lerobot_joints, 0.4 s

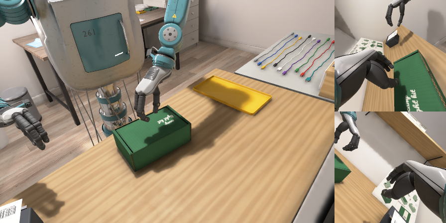R joints 54 86 -92 120 101 35 -32, 461 -318 168, 68 26 -68, 63 26 73, 30, tips 15 24 125, 21 69 125, 5 69 125. L joints 118 5 -145 90 48 6 66, 508 -29 145, 9 -10 -99, -35 93 -13, 35, tips 15 -22 124, 21 -72 125, 4 -72 125. Torso joints 349. Base. Camera 989 -256 537, -69 41 -60, 56 82 -8
{"right_j1.pos": 53.6, "right_j2.pos": 86.4, "right_j3.pos": -91.6, "right_j4.pos": 120.0, "right_j5.pos": 100.6, "right_j6.pos": 34.7, "right_j7.pos": -31.5, "right_grip.pos": 31, "right_thumb_x.pos": 14.8, "right_thumb_y.pos": 24.1, "right_thumb_z.pos": 124.5, "right_index_x.pos": 21.1, "right_index_y.pos": 69.2, "right_index_z.pos": 125.0, "right_middle_x.pos": 4.5, "right_middle_y.pos": 69.1, "right_middle_z.pos": 125.3, "left_j1.pos": 117.6, "left_j2.pos": 5.1, "left_j3.pos": -144.9, "left_j4.pos": 89.8, "left_j5.pos": 48.1, "left_j6.pos": 6.0, "left_j7.pos": 66.1, "left_grip.pos": 36, "left_thumb_x.pos": 15.0, "left_thumb_y.pos": -21.9, "left_thumb_z.pos": 124.2, "left_index_x.pos": 21.1, "left_index_y.pos": -71.9, "left_index_z.pos": 125.4, "left_middle_x.pos": 4.3, "left_middle_y.pos": -71.8, "left_middle_z.pos": 124.8, "t1.pos": 348.9, "forward.pos": 0.0, "left.pos": 0.0, "turn_left.pos": 0.0}

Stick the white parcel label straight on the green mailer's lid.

{"right_j1.pos": 50.4, "right_j2.pos": 89.7, "right_j3.pos": -94.3, "right_j4.pos": 117.7, "right_j5.pos": 105.3, "right_j6.pos": 50.6, "right_j7.pos": -28.3, "right_grip.pos": 31, "right_thumb_x.pos": 14.7, "right_thumb_y.pos": 23.6, "right_thumb_z.pos": 124.6, "right_index_x.pos": 21.0, "right_index_y.pos": 69.3, "right_index_z.pos": 125.0, "right_middle_x.pos": 4.5, "right_middle_y.pos": 69.1, "right_middle_z.pos": 125.3, "left_j1.pos": 113.7, "left_j2.pos": -1.6, "left_j3.pos": -146.4, "left_j4.pos": 71.0, "left_j5.pos": 4.3, "left_j6.pos": 21.1, "left_j7.pos": 113.6, "left_grip.pos": 37, "left_thumb_x.pos": 15.4, "left_thumb_y.pos": -21.4, "left_thumb_z.pos": 124.4, "left_index_x.pos": 21.1, "left_index_y.pos": -72.1, "left_index_z.pos": 125.4, "left_middle_x.pos": 4.3, "left_middle_y.pos": -72.0, "left_middle_z.pos": 124.9, "t1.pos": 349.7, "forward.pos": 0.1, "left.pos": 0.1, "turn_left.pos": 0.0}
